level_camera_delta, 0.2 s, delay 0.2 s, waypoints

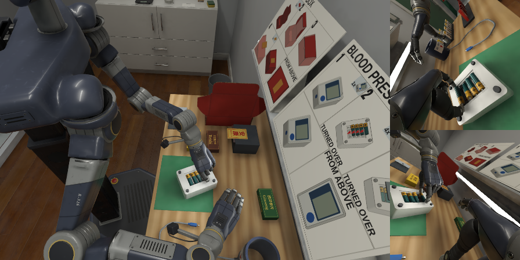R 111 708 253, 22 90 38, 45 -44 78, 96, tips 15 -24 116, 21 118 117, 4 118 118, -12 119 114, -28 113 96. L 61 763 426, 26 96 7, -35 2 94, 33, tips 14 -14 124, 15 -79 126, 6 -45 63, -10 -43 56, -22 -42 51. Base. Camera 1606, 2 76 65, 100 -3 0

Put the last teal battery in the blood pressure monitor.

R500501500500501500500t500500500i500500500m500500500r500499501l499503497 L500498500500500500506t500505500i500499500m500500500r500500500l501500500 B500500500
